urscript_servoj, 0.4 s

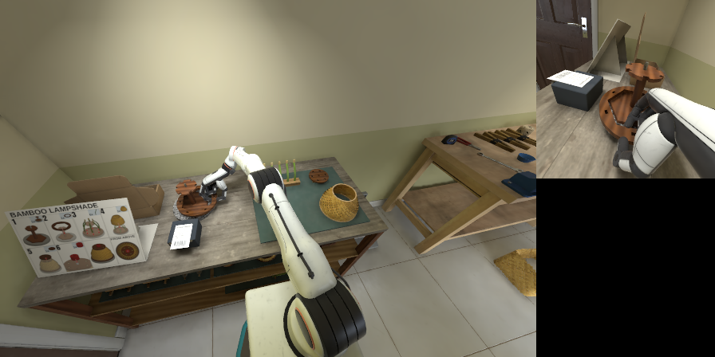R joints -12 73 44 21 91 -107, 676 315 35, -40 11 -91, 15 99 6, 12, tips 25 42 154, 25 86 157, 9 64 90, -14 59 80, -31 59 72. Torso joints 573. Base. Camera 23 142 822, 69 -14 -71, -19 -98 0
servoj([-0.2078, 1.2749, 0.7667, 0.3581, 1.5908, -1.8591])
rq_move(233)
set_thumb([0.025, 0.042, 0.154])
set_index([0.025, 0.086, 0.157])
set_middle([0.009, 0.064, 0.090])
set_ring([-0.014, 0.059, 0.080])
set_little([-0.031, 0.059, 0.072])
set_torso([0.573])
set_base([0.000, 0.000, 0.0000])

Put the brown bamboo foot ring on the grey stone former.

servoj([-0.2086, 1.2413, 0.8250, 0.3932, 1.5419, -1.8372])
rq_move(255)
set_thumb([0.026, 0.060, 0.146])
set_index([0.029, 0.068, 0.146])
set_ring([-0.015, 0.060, 0.080])
set_little([-0.030, 0.059, 0.072])
set_base([0.000, 0.000, 0.0003])
